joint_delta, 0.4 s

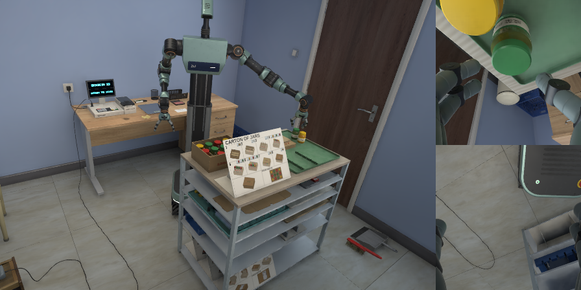R joints -52 11 113 8 -60 -90, 97 -278 802, 0 1 -100, -9 100 1, 126, tips 0 -75 146, 12 74 147, -12 74 147. L joints 17 56 43 39 -93 44, 300 726 974, -34 6 -94, -16 -99 0, 57, tips 0 37 145, 12 -36 147, -12 -36 146. Torso joints 886. Base. Camera 2224 -131 1751, -89 12 -45, 9 99 9

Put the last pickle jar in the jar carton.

Ri500500500m500500500 L502495496495504501501t500499500i500501500m500501500 B500500500
